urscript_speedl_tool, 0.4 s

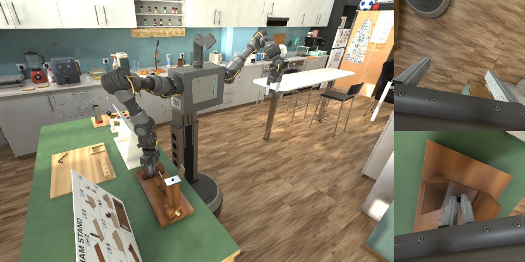R -239 731 877, 1 100 1, 44 -1 90, 9. L 547 448 1423, 0 100 0, 78 0 62, 110. Base. Camera 1638, 0 48 88, 100 -1 0

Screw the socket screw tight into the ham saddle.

speedl(in_tool([-0.001, -0.002, 0.001, 0.02, -0.02, 2.15]), a=5) # right
rq_move(254) # right
speedl(in_tool([0.000, 0.000, 0.000, 0.00, 0.00, 0.00]), a=5) # left
rq_move(0) # left
set_base([0.000, 0.000, 0.000])
